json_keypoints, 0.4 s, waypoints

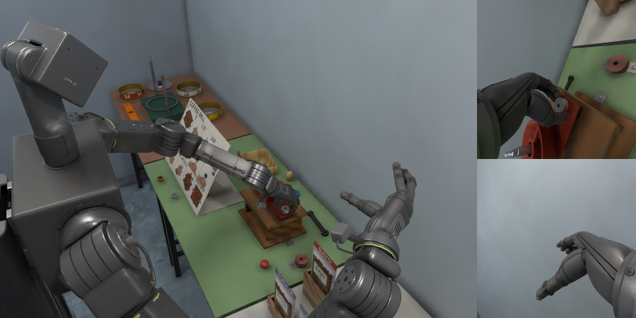R 523 -288 620, 26 96 -6, 89 -21 41, 81, tips 13 -10 103, 18 89 104, 3 90 105, -11 90 102, -24 88 86. L 635 182 140, 10 29 -95, -93 37 1, 28, tips 12 -19 104, 19 -59 105, 5 -60 106, -8 -34 56, -18 -33 50. Base. Camera 111 -697 1058, 31 76 -57, 91 -41 -5
{"right": {"points": [492.3, -404.1, 627.3, 478.4, -277.8, 599.2, 567.8, -298.9, 640.3], "thumb": [12.5, -10.3, 103.3], "index": [17.8, 89.0, 104.3], "middle": [3.3, 89.6, 105.3], "ring": [-10.6, 89.9, 102.2], "little": [-23.6, 87.8, 85.8]}, "left": {"points": [623.0, 147.5, 253.9, 613.0, 190.9, 139.9, 657.5, 173.1, 139.3], "thumb": [12.3, -19.0, 104.3], "index": [19.5, -59.3, 104.9], "middle": [5.4, -59.9, 105.6], "ring": [-8.2, -33.8, 55.5], "little": [-18.2, -32.9, 50.1]}, "base": [0.0, 0.0, 0.000]}

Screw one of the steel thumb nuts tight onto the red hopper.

{"right": {"points": [492.5, -403.8, 627.4, 478.5, -277.5, 599.2, 567.8, -298.5, 640.4]}, "left": {"points": [622.9, 147.4, 252.2, 622.0, 187.2, 138.1, 648.3, 176.6, 137.7], "thumb": [12.5, -23.9, 104.3], "index": [19.5, -55.3, 104.9], "middle": [5.4, -58.1, 105.5], "ring": [-8.2, -33.8, 55.6], "little": [-18.1, -32.9, 50.2]}, "base": [-0.2, -0.1, 0.000]}
